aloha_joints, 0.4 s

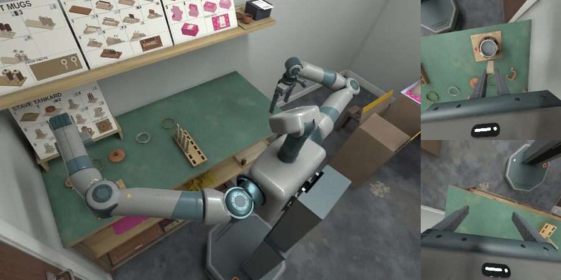R joints 50 89 -24 136 -71 108 -131, 336 -448 296, 0 0 -100, 0 100 0, 128. L joints 104 52 -96 64 95 -97 2, 691 524 290, 2 0 -100, 16 99 0, 21. Torso joints 754. Base. Camera -87 575 1226, 42 -46 -78, -69 -72 6
[1.819, 0.911, -1.673, 1.110, 1.664, -1.701, 0.037, 0.17, 0.878, 1.558, -0.418, 2.371, -1.236, 1.890, -2.279, 1.00, 0.754, 0.000, 0.000, 0.000]

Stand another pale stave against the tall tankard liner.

[1.719, 0.929, -1.670, 1.141, 1.646, -1.615, 0.041, 0.00, 0.878, 1.557, -0.419, 2.371, -1.237, 1.891, -2.279, 1.00, 0.754, 0.000, 0.000, 0.000]
